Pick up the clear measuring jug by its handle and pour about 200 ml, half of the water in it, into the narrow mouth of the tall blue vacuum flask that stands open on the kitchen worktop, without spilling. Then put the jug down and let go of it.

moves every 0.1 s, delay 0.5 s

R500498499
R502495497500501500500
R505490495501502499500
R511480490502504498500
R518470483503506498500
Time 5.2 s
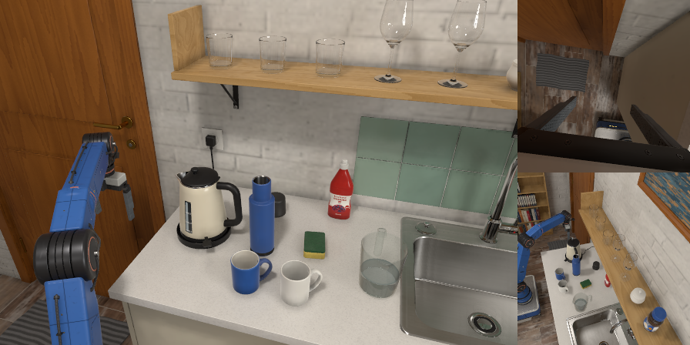C530 R366717547500600500595500470128

R525460476503508497500
R529453470503509497494
R530451466502510496500
R532450464502510496485
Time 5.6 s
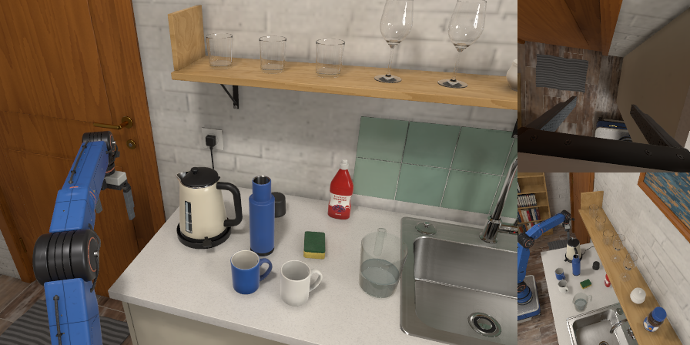C530 R367714546501600501595499469128

R532452464502510497500
R533452463502509497492
R535453464502510498500
R535454465502510498491
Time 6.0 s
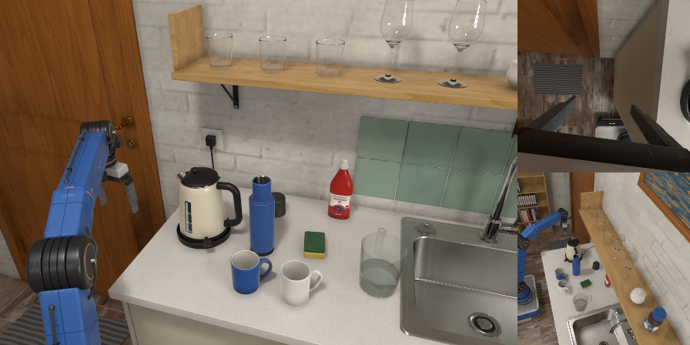C530 R379696535505600505590497456126

R538455466503510498500
R539455468503510498491
R542456470504510499500
R545458473504511499492
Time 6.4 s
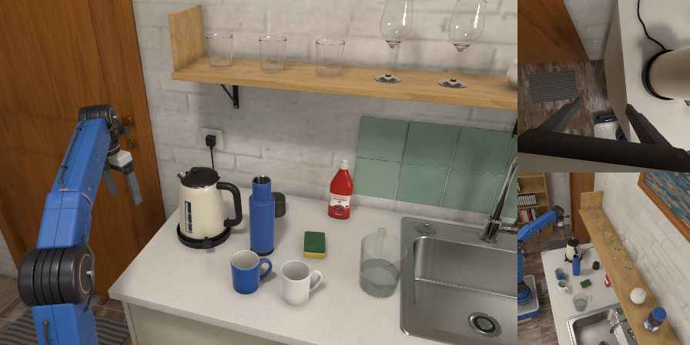C530 R392677520510599507583496444105

R548458476505511499500
R550461481506511499491
R553464484506511499500
R556466486507511498492
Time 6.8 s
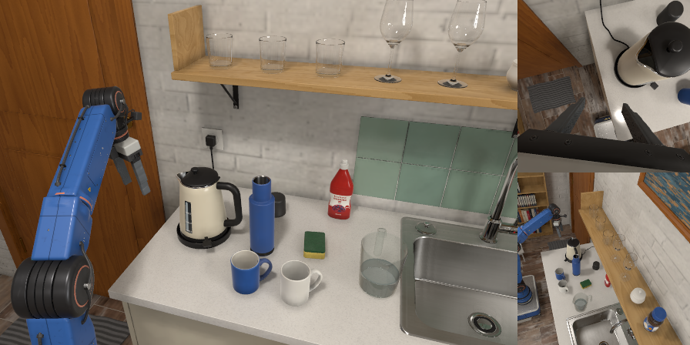C530 R409660508512599511574498433087

R560470490507511497500
R562472492507512496491
R564477495507512496500
R565479495507512495492
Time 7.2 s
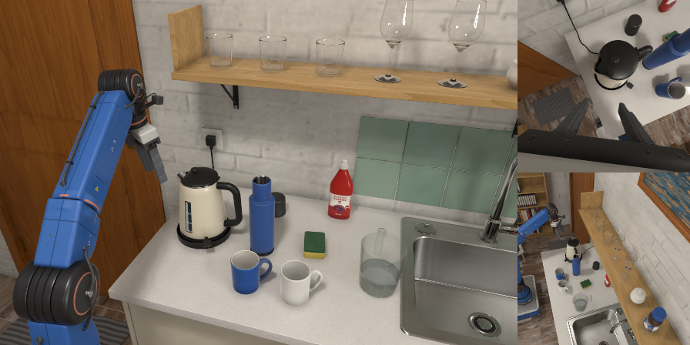C530 R426646500514598516564504423070

R567483496507511494500
R567486496507511494491
R568490495506511494500
R568492494505512494493
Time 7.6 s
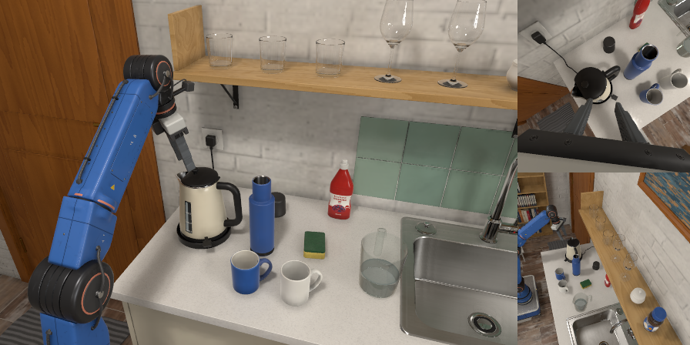C530 R454633496520595524550511414053

R569496494504512493500
R569498493504512493500
R568501491503512493500
R568504490502512493500
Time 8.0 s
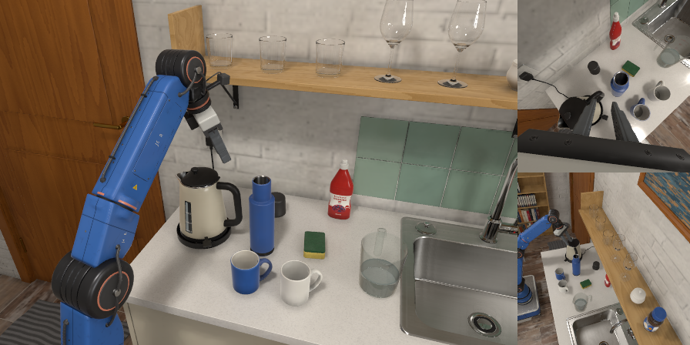C530 R481628493530591529537517409036

R568508490501512493500
R567511489501512493500
R565516488500512493500
R564520488499512494500
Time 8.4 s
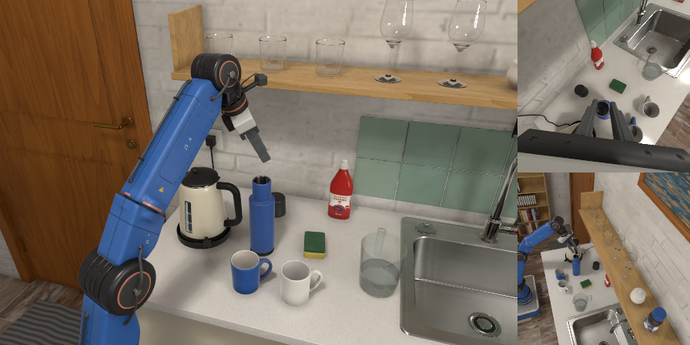C530 R509627490541587527523519405029

R562525489497512494500
R560530490496513494500
R554535492495512493500
R550542495493512494500
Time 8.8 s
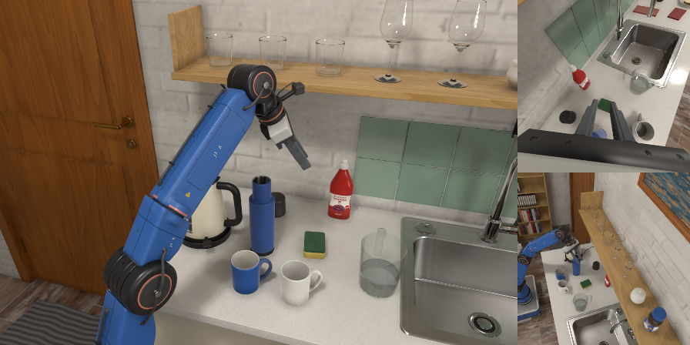C530 R536632485552583521508519402029

R541549499491511494500
R532556505490509494500
R519554509490507494500
R509550511490505496500
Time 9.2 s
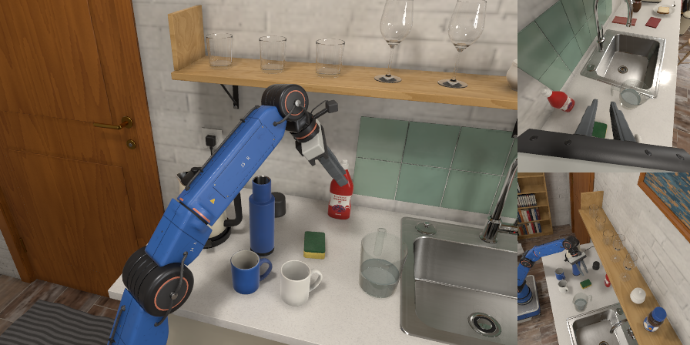C530 R558642481559580509495516401029

R503539509492502497500
R502525505495501498500
R501511501
R500505500
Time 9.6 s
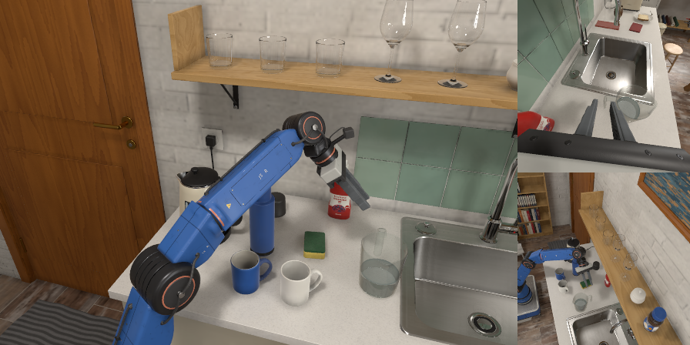C530 R574666482565575490481503402029

hold
hold
R499498500
hold
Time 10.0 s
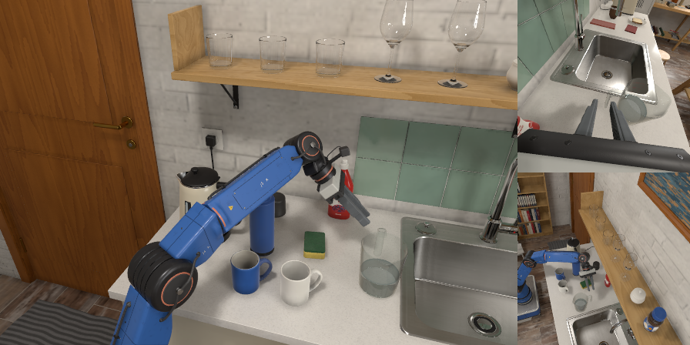C530 R576678484567572482478496403029

hold
R498496499
R498495499
hold
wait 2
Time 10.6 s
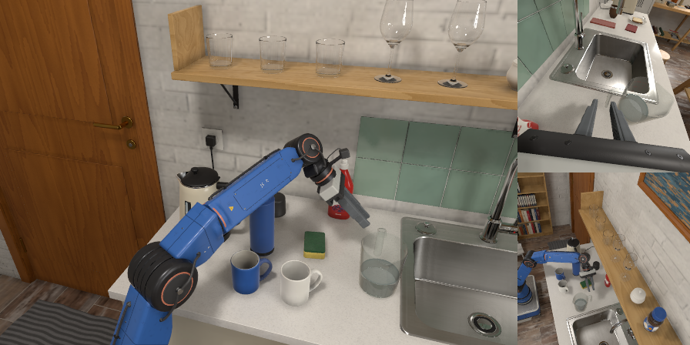C530 R576679484567572482478496402029

R499500496
R500504493
R503510489
R508516487500499500500
R514521487
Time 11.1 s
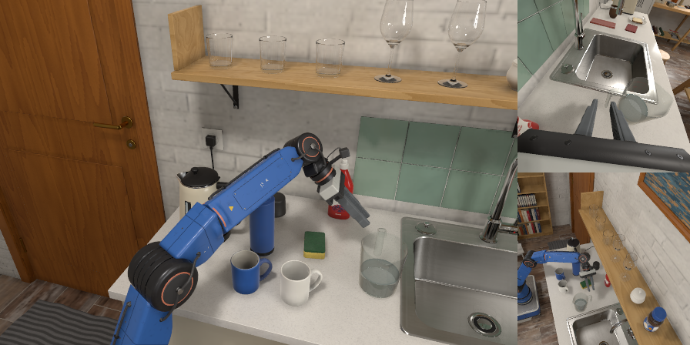C530 R576678484567572482478496402029

R519523490
R520522493
R517518494
R514513495
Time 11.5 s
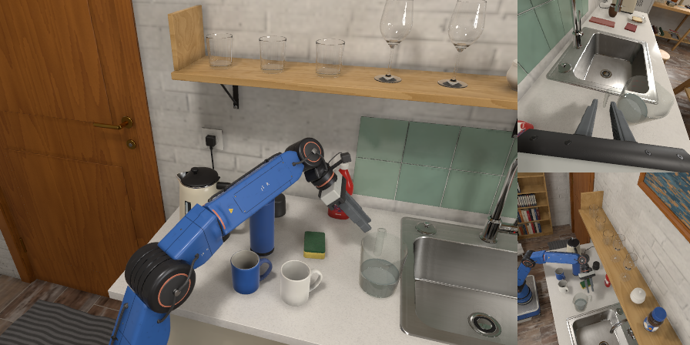C530 R578683481567572482479496402029

R512511496
R509508497
R505505498
R502501499
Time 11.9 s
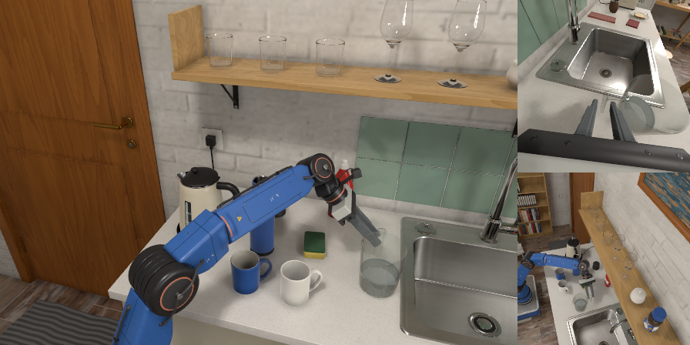C530 R585692478567572482479496402029

hold
hold
R499497499500500500471
hold
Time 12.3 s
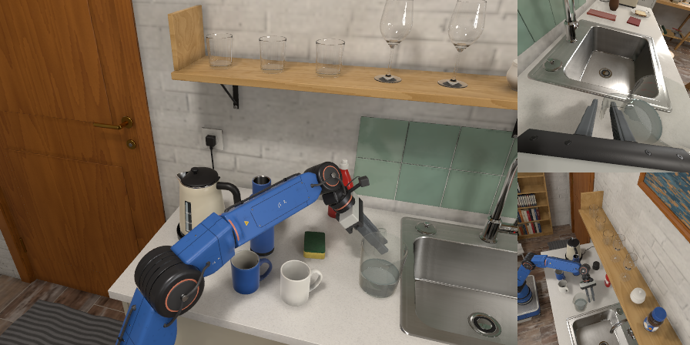C530 R590697476567572482479496402029

hold
hold
hold
hold
hold
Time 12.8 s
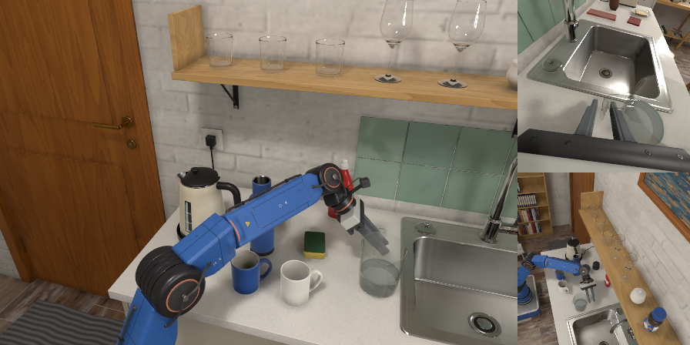C530 R591697476567572482479496402017

hold
R498494499
R497489500
R495480501500499499500
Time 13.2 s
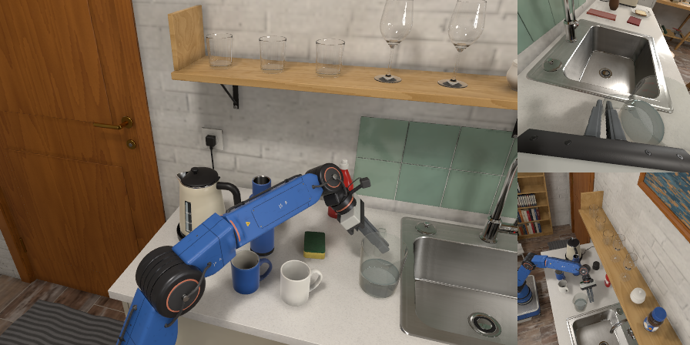C530 R590697476567572482479496402010

R491472503500498499500
R485464506501496500500
R479459510502495500500
R472455513504493499500
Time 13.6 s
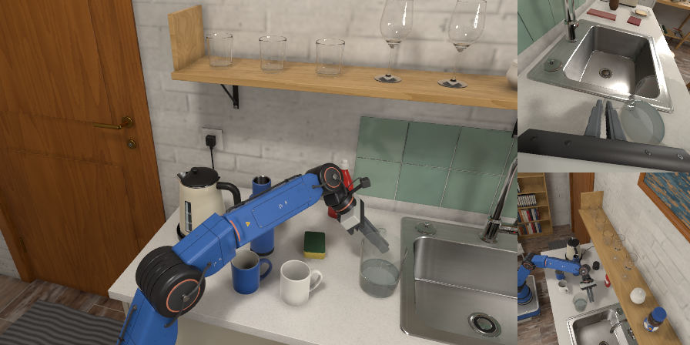C530 R590696476567572483479497402010

R466453516505492499500
R463451515506492499500
R463453516507492499500
R462453515508492499500
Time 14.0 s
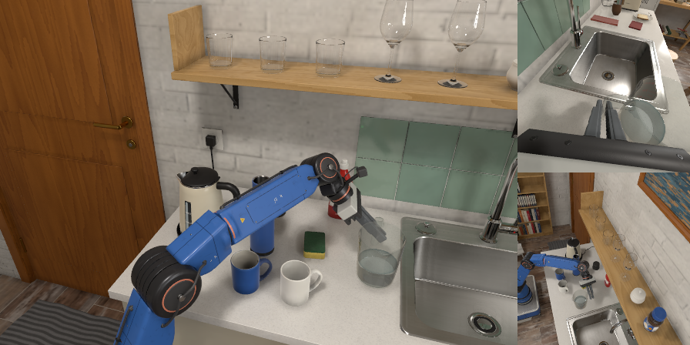C530 R586684479568572489483500401010

R461453515507492500500
R460454514507492500500
R460454514508492500500
R459454513508492500500
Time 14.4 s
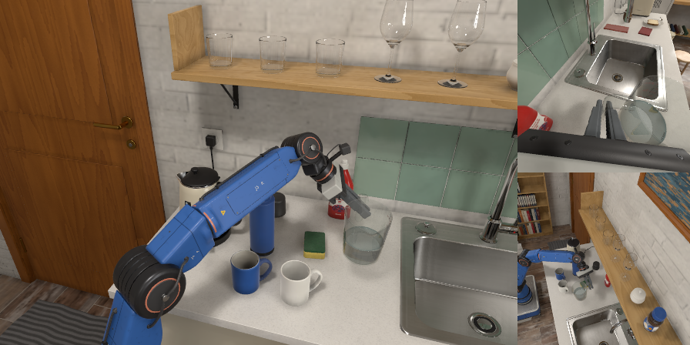C530 R574669485570572501492509401010

R459454513508492501500
R459455514508492501500
R458454513509493501500
R457455513509493501500
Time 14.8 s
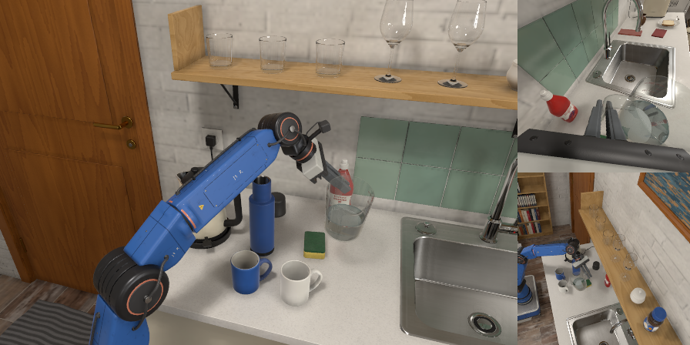C530 R559652492569570518503522402010

R457456513509492501500
R455458514509492501500
R454459514509491501500
R451461516509491502500
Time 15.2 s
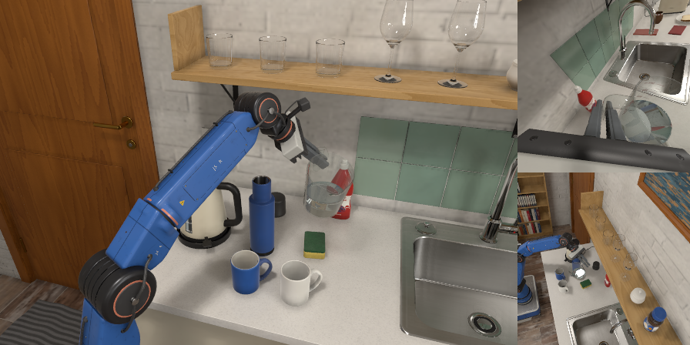C530 R540632498564568536513537408010

R450465518509490502500
R448472521509490503500
R447478524509490503500
R448490529508491503500
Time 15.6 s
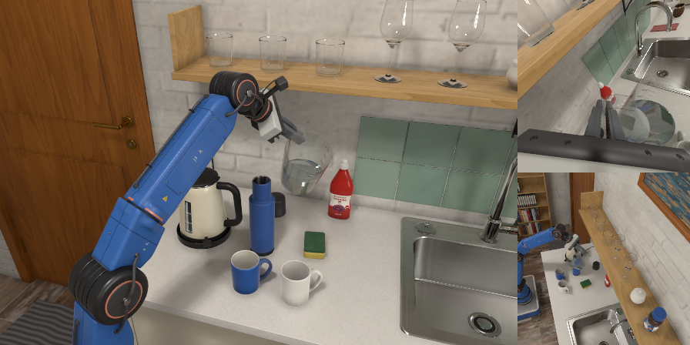C530 R523616504558563552521549416010

R452502534507492503500
R461517537505494502500
R471527536502497501500
R481533533500500501500
